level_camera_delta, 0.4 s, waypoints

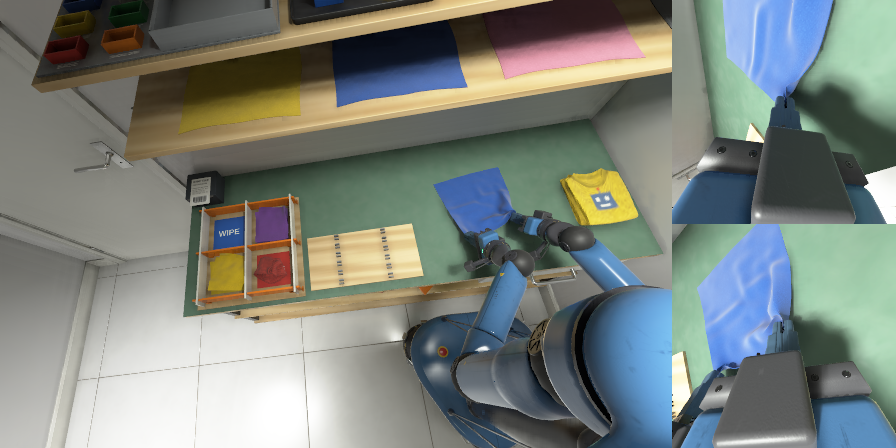R 494 1001 410, -24 74 62, 95 31 -1, 3. L 335 1000 351, -24 74 62, 26 67 -70, 2. Base. Camera 1044, -10 92 38, 99 11 0

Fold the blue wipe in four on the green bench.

R514514461502496496503 L514514462500500500498 B500500500
